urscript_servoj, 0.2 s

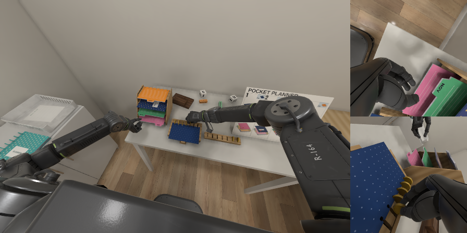R joints 87 11 -139 67 -154 -14 -137, 581 9 861, 34 10 -94, 0 99 11, 0, tips 12 33 105, 20 46 105, 4 46 105, -9 35 47, -18 35 43. L joints 5 61 -28 112 47 -51 -165, 495 309 900, 88 -32 -35, 33 -12 94, 14, tips 13 -26 104, 20 -53 105, 5 -53 105, -9 -34 55, -18 -33 50. Torso joints 803. Base. Camera 128 17 1467, 61 13 -78, 20 -98 0
servoj([1.5124, 0.1866, -2.4192, 1.1699, -2.6870, -0.2462, -2.3850]) # right
rq_move(255) # right
set_thumb([0.012, 0.033, 0.105]) # right
set_index([0.020, 0.046, 0.105]) # right
set_middle([0.004, 0.046, 0.105]) # right
set_ring([-0.009, 0.035, 0.047]) # right
set_little([-0.018, 0.035, 0.043]) # right
servoj([0.0926, 1.0730, -0.4816, 1.9472, 0.8231, -0.8950, -2.8755]) # left
rq_move(210) # left
set_thumb([0.013, -0.026, 0.104]) # left
set_index([0.020, -0.053, 0.105]) # left
set_middle([0.005, -0.053, 0.105]) # left
set_ring([-0.009, -0.034, 0.055]) # left
set_little([-0.018, -0.033, 0.050]) # left
set_torso([0.803])
set_base([0.000, 0.000, 0.0000])

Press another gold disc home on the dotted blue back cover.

servoj([1.4793, 0.1849, -2.4065, 1.1468, -2.6876, -0.2355, -2.3980]) # right
rq_move(253) # right
set_thumb([0.015, 0.050, 0.098]) # right
set_index([0.018, 0.038, 0.103]) # right
set_middle([0.004, 0.039, 0.102]) # right
set_ring([-0.008, 0.035, 0.047]) # right
rq_move(211) # left
set_thumb([0.013, -0.026, 0.105]) # left
set_index([0.020, -0.052, 0.106]) # left
set_base([0.000, 0.000, -0.0001])
